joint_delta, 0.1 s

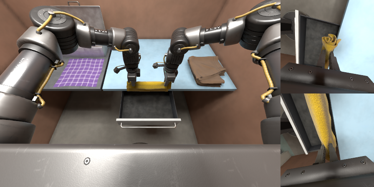R joints 102 18 -120 97 -63 9 -103, 535 -165 985, -1 0 -100, 100 0 -1, 13. L joints 97 3 -111 85 -70 9 -99, 536 46 986, 0 0 -100, 100 0 0, 13. Torso joints 823. Base. Head 0 57. Camera 121 0 1506, 54 0 -84, 0 -100 0

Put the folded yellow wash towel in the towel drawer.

R500500500501500500498494 L500500500500499500503494 B500500500
